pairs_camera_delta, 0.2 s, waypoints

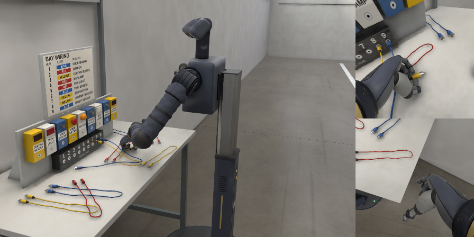R 30 -128 2484, 39 91 -11, -77 39 51, 72, tips 15 -12 123, 15 106 124, 6 43 74, -10 40 67, -22 39 60. L -280 186 2137, 16 81 57, 86 16 -48, 10, tips 17 -29 107, 17 -65 108, 6 -43 75, -10 -40 66, -22 -39 60. Base. Camera 803, 2 -96 -29

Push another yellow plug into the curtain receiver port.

R: position x=+0 y=+0 z=-1 grip=-1 thumb thumb_x=+0 thumb_y=+0 thumb_z=+0 index index_x=+0 index_y=+0 index_z=+0 middle middle_x=+0 middle_y=+0 middle_z=+0 ring ring_x=+0 ring_y=+0 ring_z=+0 little little_x=+0 little_y=+0 little_z=+0 | L: position x=+1 y=+7 z=+3 grip=-1 thumb thumb_x=+0 thumb_y=+0 thumb_z=+0 index index_x=+0 index_y=+0 index_z=+0 middle middle_x=-1 middle_y=+0 middle_z=-1 ring ring_x=+0 ring_y=+0 ring_z=-1 little little_x=+0 little_y=+0 little_z=+0
